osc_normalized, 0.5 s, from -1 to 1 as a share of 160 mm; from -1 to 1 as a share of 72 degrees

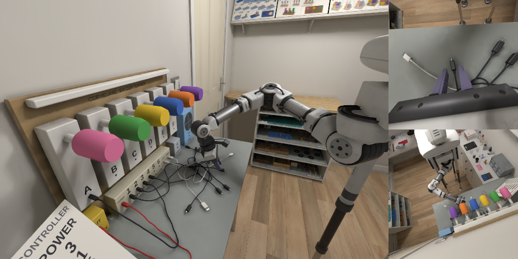R 669 -63 874, -33 -25 -91, -26 95 -16, 25. Base. Camera 503 604 1391, 36 -83 -43, -92 -39 -2

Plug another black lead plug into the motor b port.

[-0.041, -0.020, -0.087, -0.005, -0.010, -0.001, 0.55, 0.000, 0.000, 0.000]
